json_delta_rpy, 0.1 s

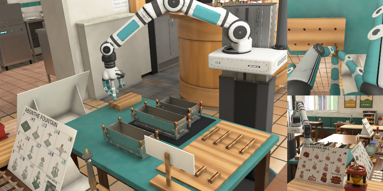R 466 -527 926, 0 0 -100, 50 -87 0, 7, tips 0 -10 145, 106 -34 135, 7 9 146, -7 10 146, -107 -35 135. Base. Camera 1520 599 1497, -70 -61 -37, -62 78 -9

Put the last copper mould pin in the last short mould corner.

{"arm": {"position": {"x": -1.0, "y": 2.6, "z": 18.9}, "grip": 0.05, "index": {"index_x": -1.3, "index_y": 0.1, "index_z": 1.0}, "little": {"little_x": 2.3, "little_y": 0.7, "little_z": 1.9}}}
